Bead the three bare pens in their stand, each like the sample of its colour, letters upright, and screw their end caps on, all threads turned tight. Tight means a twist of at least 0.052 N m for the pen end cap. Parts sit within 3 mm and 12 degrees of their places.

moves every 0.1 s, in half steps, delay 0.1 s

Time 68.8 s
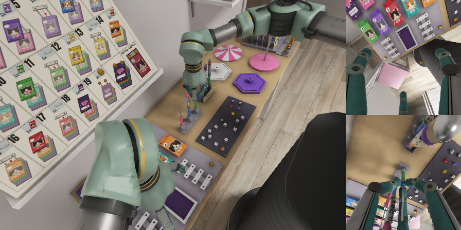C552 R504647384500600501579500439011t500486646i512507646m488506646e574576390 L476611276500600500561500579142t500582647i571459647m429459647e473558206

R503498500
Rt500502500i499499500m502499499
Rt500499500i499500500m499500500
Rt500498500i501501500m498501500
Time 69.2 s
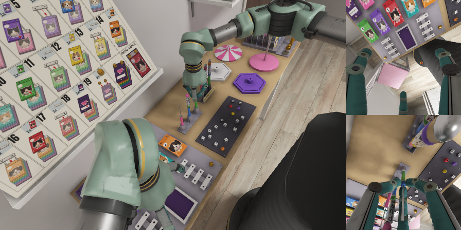C552 R504647384500600501579500439011t500486647i512507646m488506647e574576390 L476611276500600500561500579142t500582647i571459647m429459647e473558206

Rt500497500i502501500m497501500
Rt500497500i503502500m497502500
Rm497502500
Ri502501500
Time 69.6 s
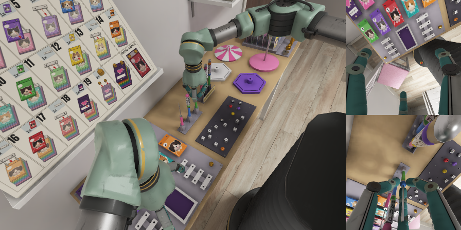C552 R504647384500600500579500439017t500483647i514508646m486507647e574576390 L476611276500600500561500579142t500582647i571459647m429459647e473558206

hold
R503486500
R503464500
R503432500
R503400500i501500501
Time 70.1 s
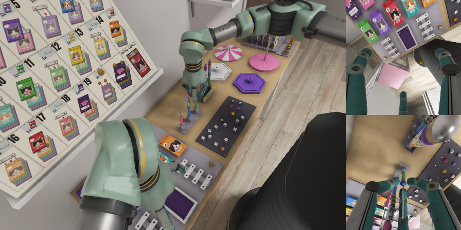C552 R504646384500600500579500439020t500482647i515509646m484509647e574575390 L476612276500600500561500579142t500582647i571459647m429459647e473558206

R507380498500504500500
R515374495500512500500
R537392485498524499500
R569420473500534500500
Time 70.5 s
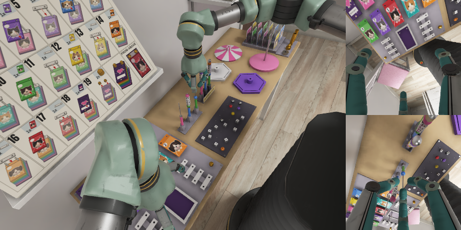C552 R504630384500600501578500437021t500482647i516509647m484509647e575565390 L476611276500600500561500579142t500582647i571459647m429459647e473558206

R601450461500540500500
R624466452500544500500
R637480447499544502500
R643488447497544500500
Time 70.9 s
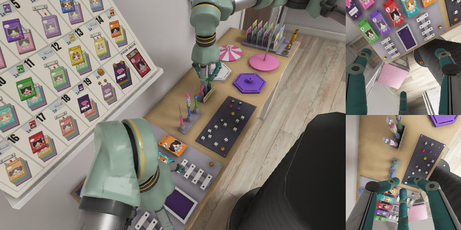C552 R516619379500600501565501424021t500482647i516509647m484509647e586559395 L476612276500600500561500579142t500582647i571459647m429459647e473558206

R637510447498544499500
R626542451498546499500
R602578459498546499500
R573612471498546499500
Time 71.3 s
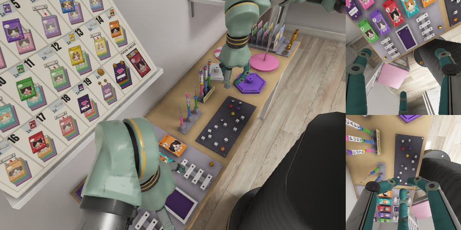C552 R537620371499600501545501411021t500482647i516509647m484509647e601562402 L477611276500600500561500579142t500582647i571459647m429459647e473558206

R544632483498546499500
R525644490498544499500
R514644493500544500500
R508642494500544500500
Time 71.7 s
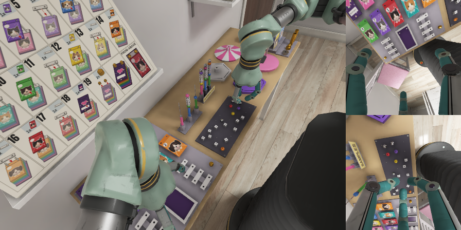C552 R546639367500600500521500402021t500482647i516509647m484509647e606575404 L476611276500600500561500579142t500582647i571459647m429459647e473558206

R505626497500546500500
R503602497500546500500
R503570500502538501500
R503540500502524501500
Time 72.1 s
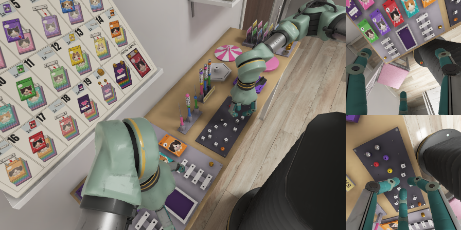C552 R547659367501600500497500400021t500482647i516509647m484509647e606590403 L476611276500600500561500579142t500582647i571459647m429459647e473558206

hold
R501504498
hold
hold
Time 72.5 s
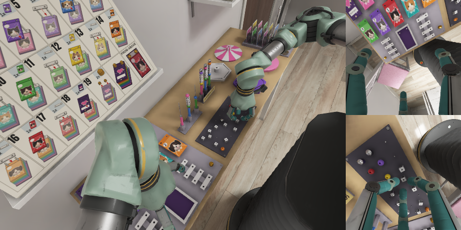C552 R547665367500600500487500401021t500482647i516509647m484509647e606594402 L476611276500600500561500579142t500582647i571459647m429459647e473558206

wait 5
R498506499
R498516499
R500526497
R501532498
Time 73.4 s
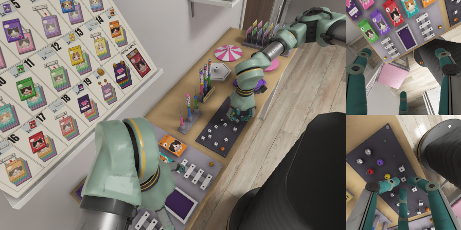C552 R547666367500600500487500401021t500482647i516509647m484509647e606594402 L476611276500600500561500579142t500582647i571459647m429459647e473558206

R501530498
R503524500
hold
hold
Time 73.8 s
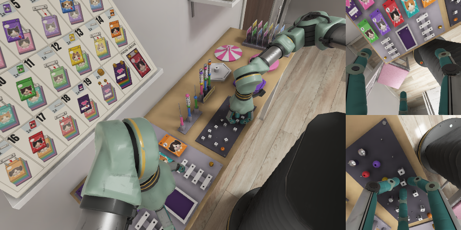C552 R547671366500600500487500401021t500482647i516509647m484509647e606597401 L476611276500600500561500579142t500582647i571459647m429459647e473558206

R501500498
hold
hold
Rt500505500i495497500m505498500
hold
